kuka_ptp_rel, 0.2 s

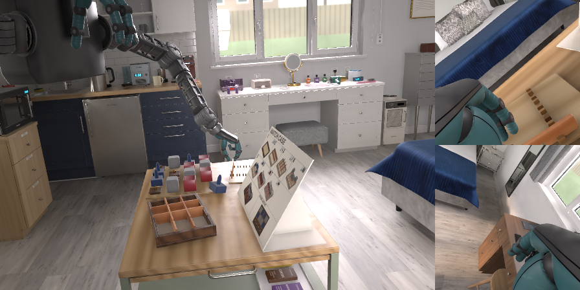R joints 77 67 -49 89 -108 83 -163, 598 -448 606, 0 0 -100, 100 0 0, 96, tips 15 -12 123, 21 106 124, 4 106 125, -13 107 122. L joints 23 73 -76 91 -5 -29 107, 410 497 75, 4 0 -100, -94 -33 -4, 13, tips 15 -33 124, 24 -61 126, 7 -61 125, -10 -41 66. Torso joints 569. Base. Camera 1032 -936 590, -42 87 -28, 91 41 -7

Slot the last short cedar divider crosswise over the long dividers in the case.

R: PTP_REL {A1 0.11, A2 -0.04, A3 0.02, A4 -0.07, A5 0.00, A6 0.12, A7 -0.05}
L: PTP_REL {A1 0.53, A2 -0.36, A3 -0.73, A4 -0.51, A5 -0.34, A6 0.11, A7 0.47}
SET_torso({t1 -0.8})
